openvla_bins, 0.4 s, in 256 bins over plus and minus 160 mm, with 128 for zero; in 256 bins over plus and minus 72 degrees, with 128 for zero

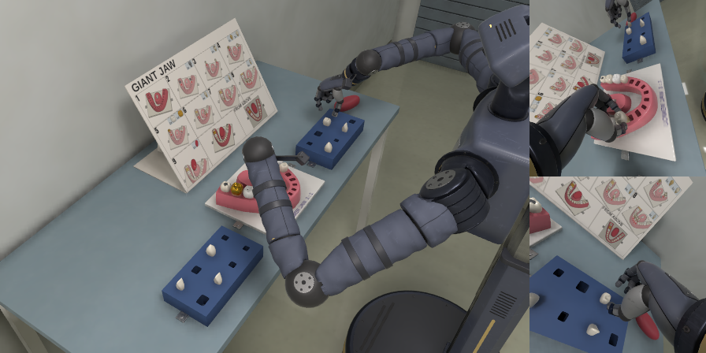R 204 -217 1594, -1 74 68, -85 -36 38, 21, tips 15 22 124, 15 72 125, 6 43 74, -10 40 66, -21 40 59. L 8 21 1315, 0 74 67, -8 67 -74, 10, tips 15 -29 124, 15 -63 125, 6 -44 63, -10 -42 56, -21 -41 51. Base. Camera 1020, 1 -74 -68

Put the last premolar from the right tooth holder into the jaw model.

128 129 128 128 128 128 56 128 128 128 128 128 128 128 128 128 128 128 128 128 128 128 129 125 134 128 130 130 0 128 128 128 128 128 128 128 128 128 128 128 128 128 128 128 128 128 128
